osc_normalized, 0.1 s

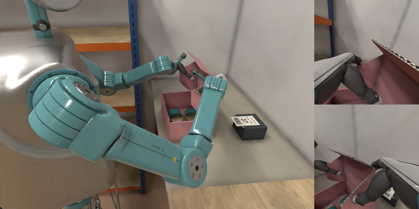R 604 10 274, 13 72 -68, 97 5 24, 80, tips 16 -1 124, 21 94 125, 4 94 125. L 648 211 252, 78 -18 -60, -26 -96 -5, 96, tips 15 12 123, 21 -97 126, 4 -107 125. Base. Camera 39 -568 664, 41 75 -52, 88 -48 0

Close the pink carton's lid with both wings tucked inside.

[0.000, 0.000, 0.000, 0.000, 0.000, 0.000, -0.65, 0.000, 0.000, 0.000, 0.000, 0.000, 0.000, 0.000, 0.000, 0.000, 0.000, 0.000, 0.000, 0.000, 0.000, 0.000, -1.00, 0.000, 0.000, 0.000, 0.000, 0.000, 0.000, 0.000, 0.000, 0.000, 0.000, 0.000, 0.000]
